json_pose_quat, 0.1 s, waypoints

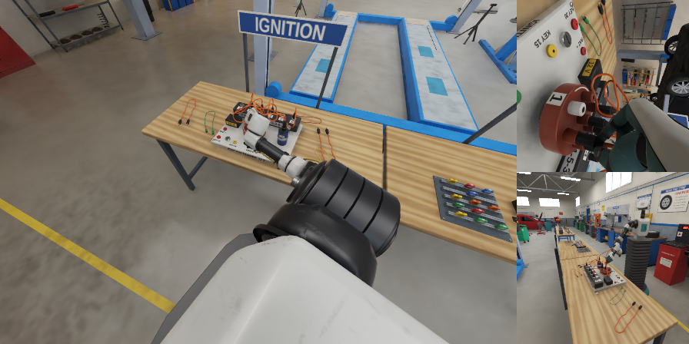R 466 -629 153, -1 -76 -65, 100 -1 0, 0, tips 13 40 122, 16 57 126, 6 45 63, -10 43 56, -22 42 51. Base. Head -52 55. Camera 32 -58 737, 35 -45 -82, -79 -61 0
{"arm": {"position": [0.466, -0.629, 0.153], "rotation": [0.297, 0.643, 0.639, -0.299], "gripper": 0.000, "thumb": [0.013, 0.040, 0.122], "index": [0.016, 0.057, 0.126], "middle": [0.006, 0.045, 0.063], "ring": [-0.010, 0.043, 0.056], "little": [-0.022, 0.042, 0.051]}, "base": [0.000, 0.000, 0.000], "head": [-0.913, 0.961]}

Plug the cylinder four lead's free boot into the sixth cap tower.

{"arm": {"position": [0.460, -0.627, 0.137], "rotation": [0.276, 0.646, 0.644, -0.303], "gripper": 0.001, "thumb": [0.018, 0.066, 0.109], "index": [0.022, 0.024, 0.108], "ring": [-0.010, 0.044, 0.055], "little": [-0.021, 0.041, 0.051]}, "head": [-0.908, 0.961]}
